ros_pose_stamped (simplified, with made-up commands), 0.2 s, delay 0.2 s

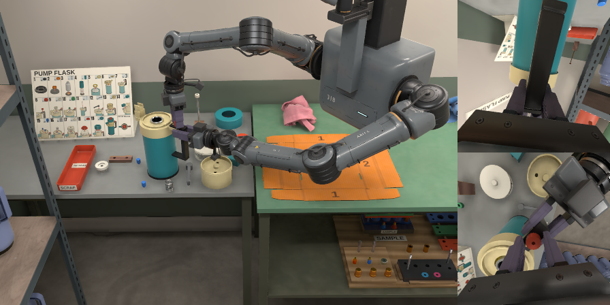R 486 -417 989, 0 0 -100, 28 96 0, 36. L 486 -414 951, 37 -92 -8, 93 37 0, 29. Base. Camera 1207 895 1876, -48 -67 -57, -80 60 -3
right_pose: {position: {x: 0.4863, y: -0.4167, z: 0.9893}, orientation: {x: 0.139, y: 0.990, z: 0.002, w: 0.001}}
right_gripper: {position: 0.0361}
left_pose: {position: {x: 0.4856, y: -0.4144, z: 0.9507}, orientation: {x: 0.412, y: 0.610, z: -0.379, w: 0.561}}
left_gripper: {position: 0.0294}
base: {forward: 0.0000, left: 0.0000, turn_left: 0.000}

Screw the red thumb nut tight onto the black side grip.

right_pose: {position: {x: 0.4863, y: -0.4169, z: 0.9893}, orientation: {x: 0.194, y: 0.981, z: 0.002, w: 0.001}}
right_gripper: {position: 0.0231}
left_pose: {position: {x: 0.4857, y: -0.4148, z: 0.9507}, orientation: {x: 0.412, y: 0.610, z: -0.378, w: 0.561}}
left_gripper: {position: 0.0205}
base: {forward: -0.0001, left: 0.0001, turn_left: 0.000}
